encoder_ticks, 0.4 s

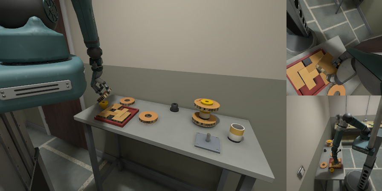R joints -62 48 112 17 -80, 284 364 144, 50 -33 -80, -62 51 -59, 18, tips 15 23 124, 15 68 125, 6 43 68. Torso joints 867. Base. Camera 113 -414 439, 45 81 -38, 87 -49 -1
1338,2593,3321,2243,1136,18,15,23,124,15,68,125,6,43,68,867,0,0,2048

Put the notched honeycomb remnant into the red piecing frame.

1412,2670,3164,2516,727,3,15,28,124,15,64,125,6,43,69,867,0,0,2048
